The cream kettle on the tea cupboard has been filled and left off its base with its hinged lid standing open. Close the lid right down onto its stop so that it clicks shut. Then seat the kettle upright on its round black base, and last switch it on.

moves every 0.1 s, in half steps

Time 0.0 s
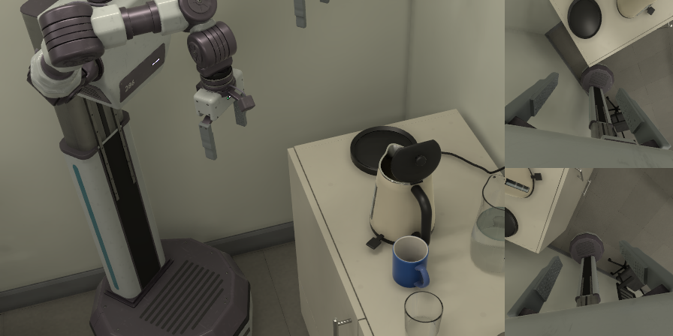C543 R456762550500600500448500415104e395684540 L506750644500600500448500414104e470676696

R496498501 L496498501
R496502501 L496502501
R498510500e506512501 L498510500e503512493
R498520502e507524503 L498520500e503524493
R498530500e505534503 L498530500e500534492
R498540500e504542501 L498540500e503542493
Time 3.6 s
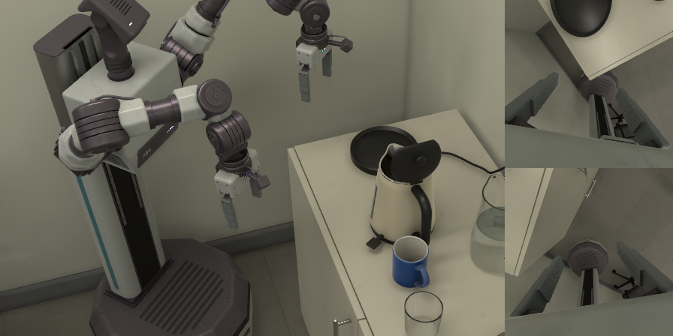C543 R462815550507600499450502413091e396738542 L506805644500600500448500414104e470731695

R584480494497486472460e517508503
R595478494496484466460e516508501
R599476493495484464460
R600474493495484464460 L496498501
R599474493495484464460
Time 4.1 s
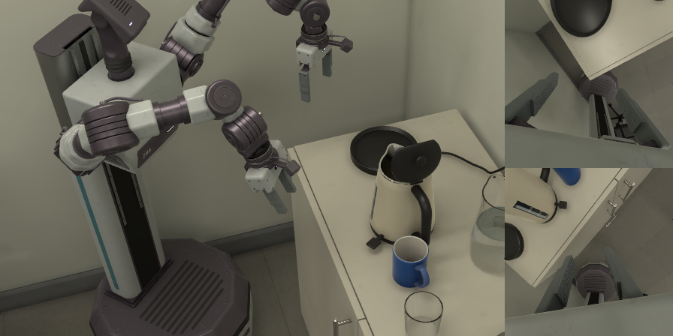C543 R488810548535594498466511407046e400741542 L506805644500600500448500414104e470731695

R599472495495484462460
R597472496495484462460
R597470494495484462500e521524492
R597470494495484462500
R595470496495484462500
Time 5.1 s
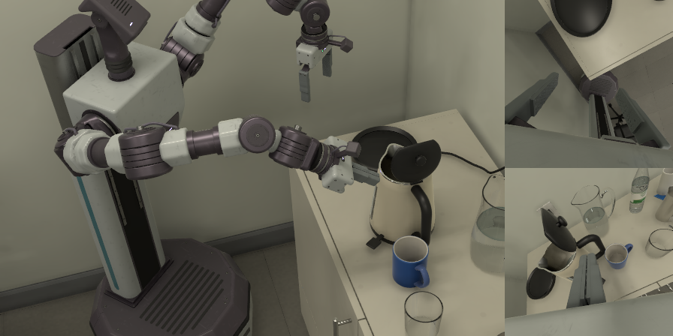C543 R539795546582556509502513401000e415756540 L506805644500600500448500414104e470731695

R596470502493484463500
R595476506493486463500
R586488512493490463500
R575498520491492465500
R557502520493496473500
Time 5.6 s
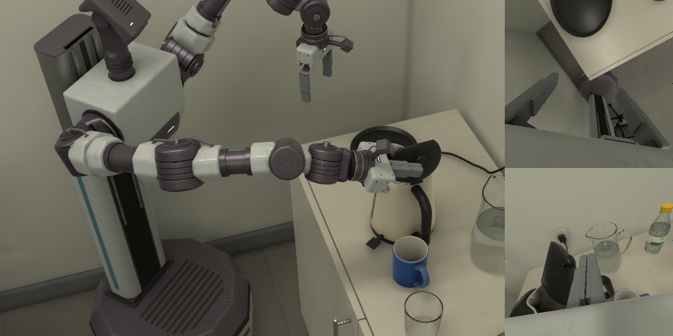C543 R562791549594530516515503401000e429771545 L506805644500600500448500414104e470731696

R538502515494498481500
R516500507
R503500504499500494500
hold
hold
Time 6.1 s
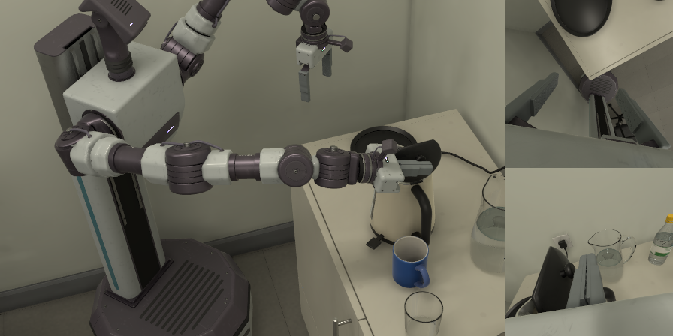C543 R566792550596524515516500401000e433777549 L506805644500600500448500414104e470731696

hold
hold
R494498499
R492496500
hold
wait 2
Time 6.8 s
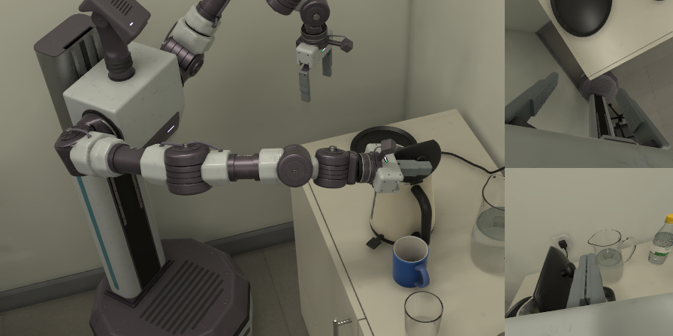C543 R566792550596524515516500401000e433777548 L506805644500600500448500414104e470731696

R489502518500500502500
R485504538501500504500
R480500553500500508500e493470507
R478502563498500511500
R476506568496500513500
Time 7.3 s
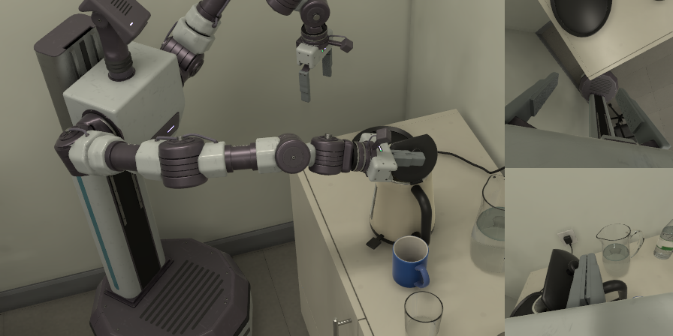C543 R563792560595529515516500401000e431770548 L506805644500600500448500414104e470731696

R476518566499500515500
R475528562499500515500
R476536556497500515500
R480534545497500515500
R486528531498500513500
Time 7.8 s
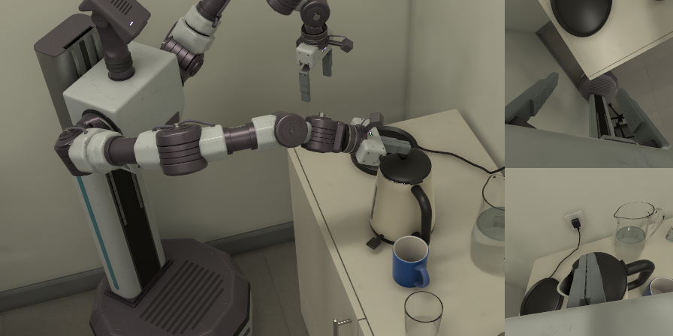C543 R558800575590541514515500401000e431766552 L506805644500600500448500414104e470731696

R489522516
R493520507e505504507
Re505504505
hold
hold
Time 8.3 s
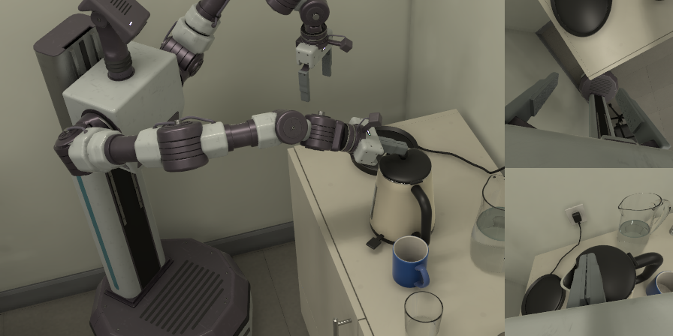C543 R557803577589543514515500401000e431765553 L506805644500600500448500414104e470731695

hold
R486492480500500502537
R475480456502502502500
R463484424507504497500
R456504407513506491500e453520426
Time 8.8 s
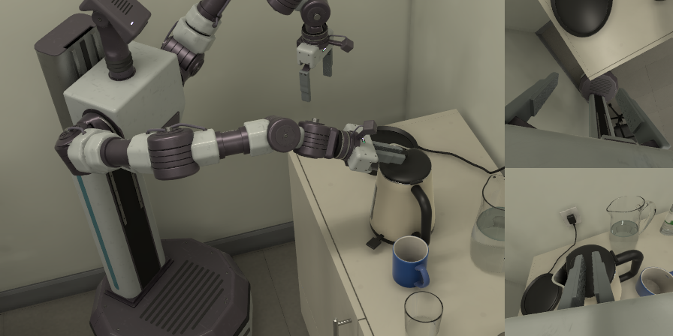C543 R552801567590542513513503401018e427765547 L506805644500600500448500414104e470731695

R456526397516508489500e452540420
R463544401518508488500e457556425
R480566418518510488500e472574440
R496584438518510486500e492588459
R512584459516508489500e511590482
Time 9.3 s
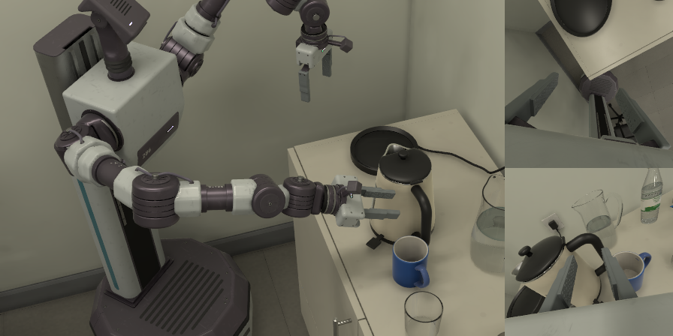C543 R546815547594531511506517402043e417779529 L506805644500600500448500414104e470731696

R525570471514508489500e525580501
R536546487
R541524500
R528506507
hold
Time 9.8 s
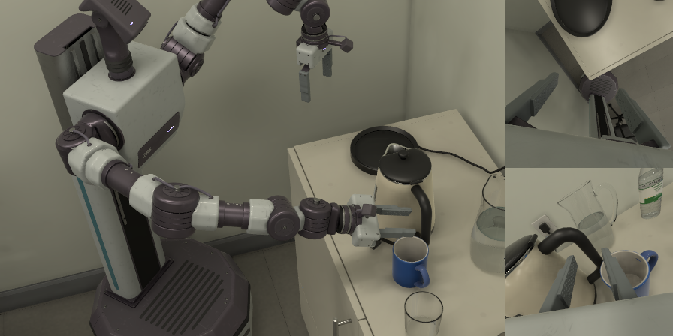C543 R555826543596526510504523403043e424792533 L506805644500600500448500414104e470731696

hold
hold
hold
hold
R500498500
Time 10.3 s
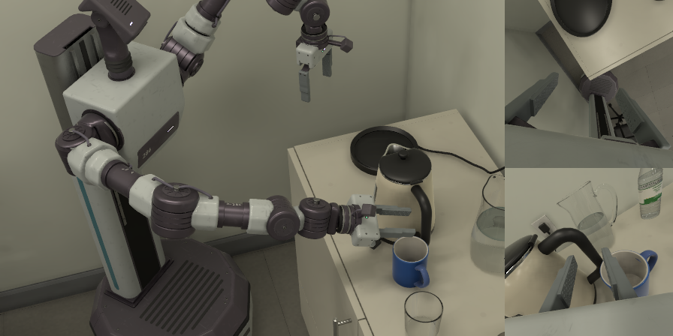C543 R555826543596526510504523403043e424792533 L506805644500600500448500414104e470731696

R500498500
hold
hold
R515502503
R531508504500498500500
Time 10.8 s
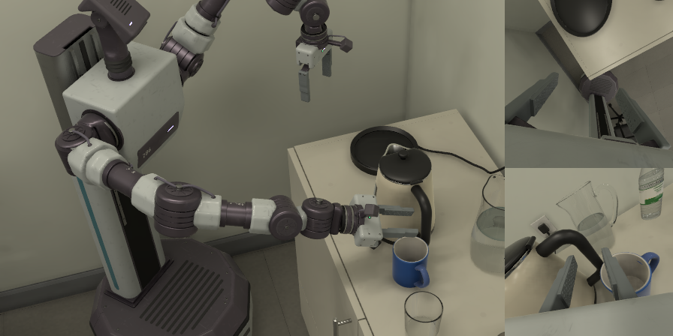C543 R558827543596526510504523403043e426793534 L506804644500600500448500414104e470731696

R542512506502498500500
R542508504504500499500
R534506506508502500500
R527504503513504502500
R521504502515504501500
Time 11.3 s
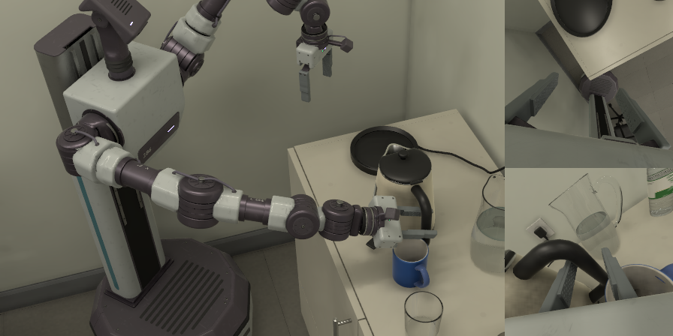C543 R568829544596526512503530405043e436800546 L506805644500600500448500414104e470731696

R515502503513504502475
R507500503508504500500
hold
hold
hold
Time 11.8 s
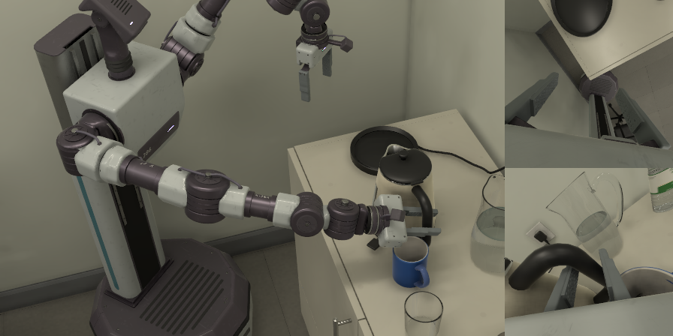C543 R570830545596526511502534406035e439803552 L506805645500600500448500414104e470731696

R493500497
hold
hold
hold
R491480506
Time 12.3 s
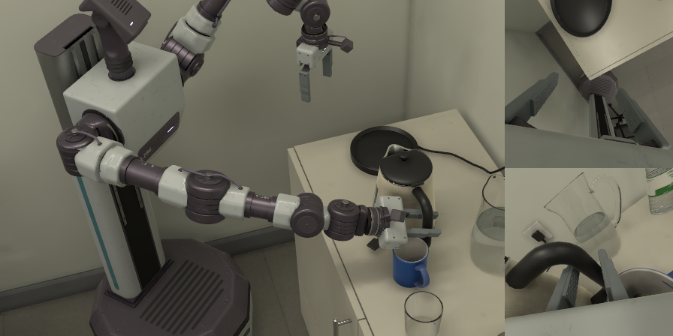C543 R570830544596526510501531405032e439803552 L506805644500600500448500414104e470731696

R491464508
R491446516
R489434527
R486436543
R487448551515498501500
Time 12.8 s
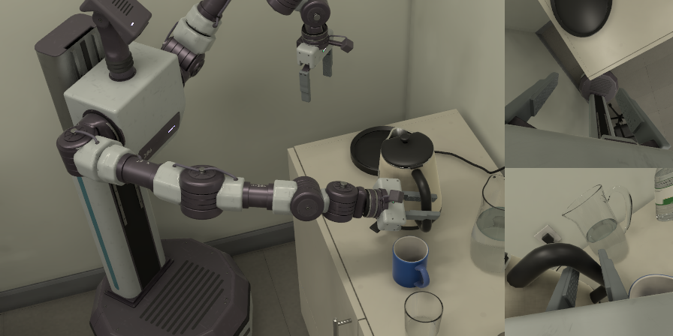C543 R570820550596526510501530405032e437795549 L506805644500600500448500414104e470731696

R489464549e502476508
R491480538
R492488522510500500500
R491490508
hold
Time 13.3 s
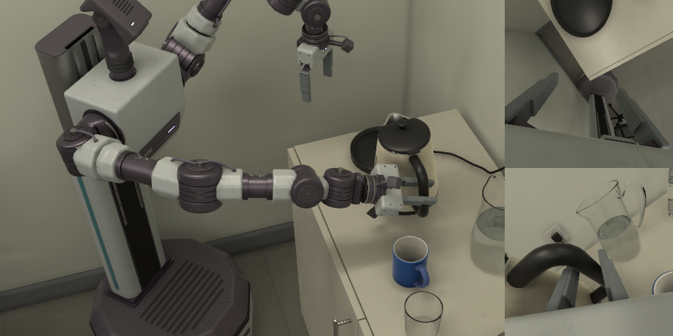C543 R570818557596526511502532405032e437791549 L507805644500600500448500414104e470731696

R492490502511500502500
R492490502513500502500
hold
R491492506
R490492522511500502500
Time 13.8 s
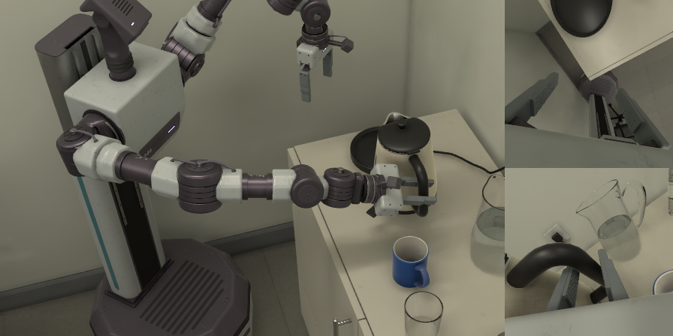C543 R569818558596526511502533406032e436791549 L507805644500600500448500414104e470731696

R490490541509500504500
R488488563
R486488576507500505500
R486490586
R487490590507498505500e519482535
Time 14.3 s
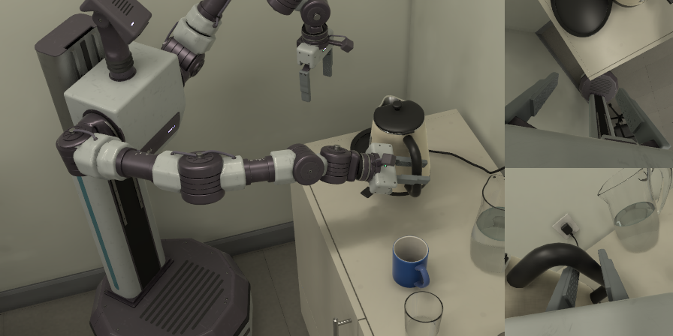C543 R568817575595529510501531405032e438787552 L507805644500600500448500414104e470731696

R486492594509498506500e520484541
R485490592507500507500e520486543
R485492590e520494541
R484492589e520500539
R483498579e519508535
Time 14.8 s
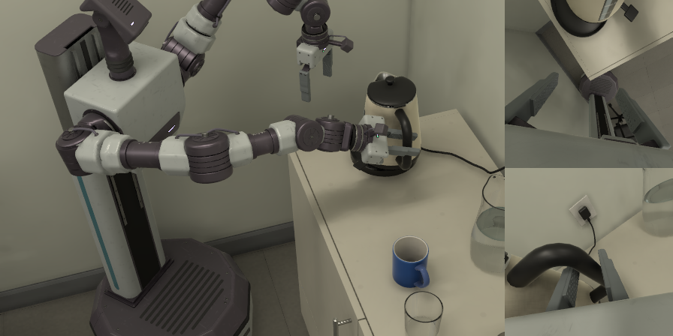C543 R566817597594532510500530405032e442782562 L507805644500600500448500414104e470731696

R484498566e516508531
R487504547e515512524
R488510533e513518516
R490508514e509518506
Re505514505
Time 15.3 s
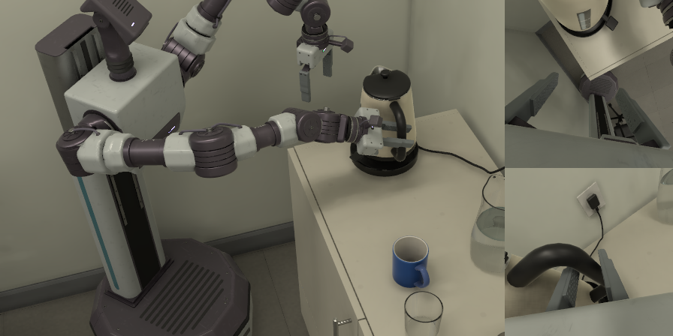C543 R564821609594532510500530405032e444783567 L507805644500600500448500414104e469731695

hold
hold
hold
hold
R492490502
